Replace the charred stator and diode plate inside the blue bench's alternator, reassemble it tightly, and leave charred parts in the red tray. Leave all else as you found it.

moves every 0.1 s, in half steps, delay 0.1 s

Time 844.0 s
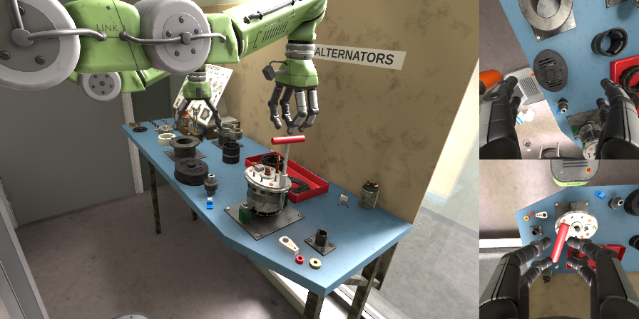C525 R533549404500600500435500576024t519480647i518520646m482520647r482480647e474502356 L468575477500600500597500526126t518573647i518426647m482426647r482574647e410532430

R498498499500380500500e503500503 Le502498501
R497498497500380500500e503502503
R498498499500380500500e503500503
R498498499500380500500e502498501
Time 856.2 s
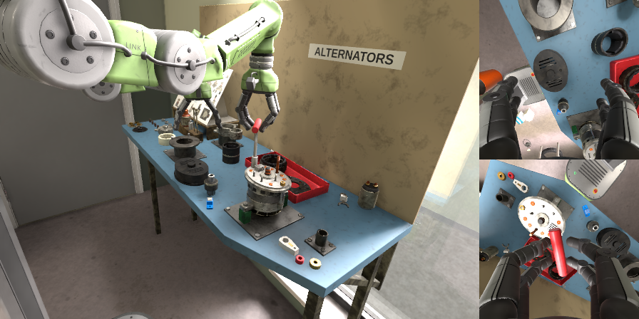C525 R515558429500600500409500542023t518481646i518519646m482519646r482481646e471512368 L468575477500600500597500526126t518573647i518426647m482426647r482574647e410532430

R500500497500618500500
R500498497500618500500
R500498497500618500500
R498500499501618498500e505510504
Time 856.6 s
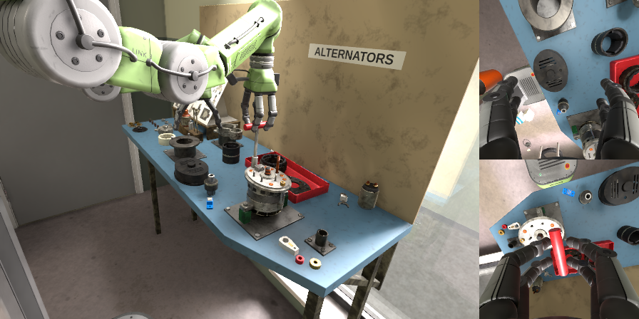C525 R515557429500600500472500596023t518481646i518519646m482520646r482481647e472517369 L468575477500600500597500526126t518573647i518426647m482426647r482574647e410532430

R498500499500616500500e502500501
R497498497500616500500e502496501
R500498497500612500500
R500500497501592498500e503508503
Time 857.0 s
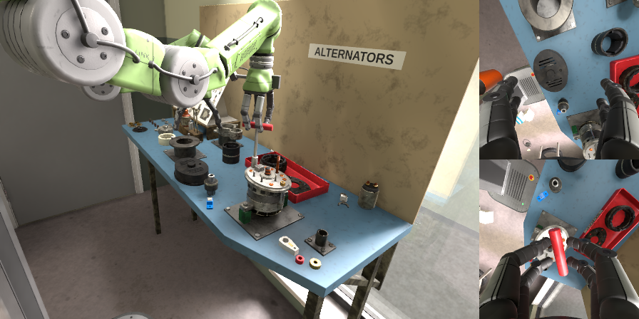C525 R515557429500600499553500585023t518481646i518519646m482520646r482481647e472518369 L468575477500600500597500526126t518573647i518426647m482426647r482574647e410532430

R500498497501564498500
R498494496500514500500
R498484499500472500500
R498464499502462501500e502462501
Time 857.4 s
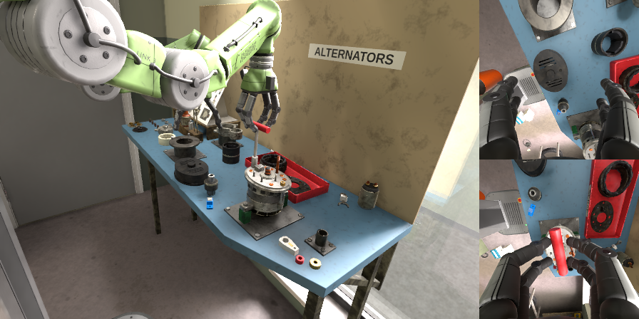C525 R515557429500600499584500554022t518481646i518519646m482519646r482481647e473519369 L468575477500600500597500526126t518573647i518426647m482426647r482574647e410532430

R498448499500466500500e500444500
R498460496500440500500t500499500i500501500e500448497
R497484497500404500500m500500501e498464496
R500498497500382500500r500499500
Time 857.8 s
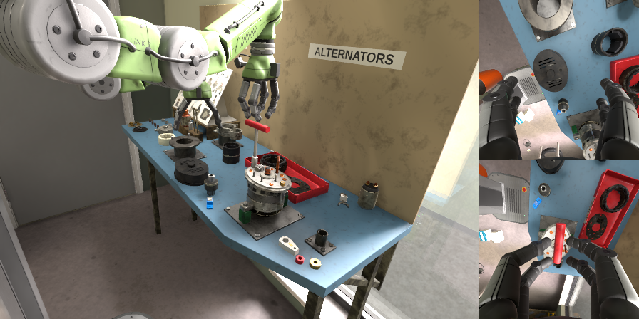C525 R515549429500600500563500578023t518481646i518519646m482519646r482481647e472510369 L468575477500600500597500526126t518573647i518426647m482426647r482574647e410532430

R500498497500378500500
R500498497500378500500
R498498499500378500500
R497500497500378500500
